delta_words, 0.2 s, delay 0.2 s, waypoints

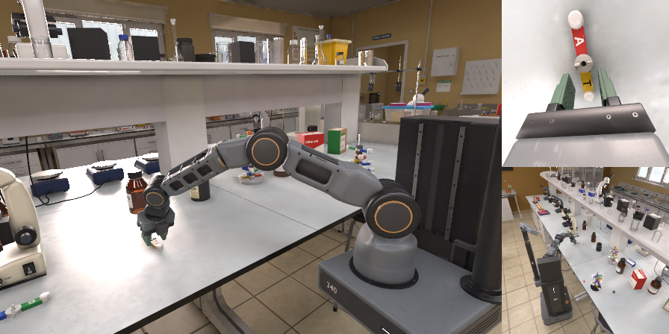R -324 434 818, -28 91 31, 74 0 68, 40. Base. Camera 1369, -1 26 97, 100 5 0

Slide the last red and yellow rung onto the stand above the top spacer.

R down 14 tipaway 0 close 40 B500500499
